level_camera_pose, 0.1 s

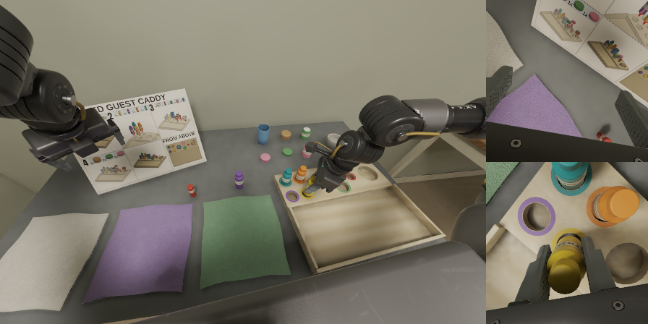R 227 477 311, -24 97 11, 39 0 92, 31. L -365 291 288, -35 87 33, 69 0 72, 110. Base. Head -11 49. Camera 555, 0 75 66, 100 0 0
R557619328476597511539500592031 L409573322465587533569500572110 B500500500 E500500

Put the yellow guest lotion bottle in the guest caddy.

R557621328476597511539500592024
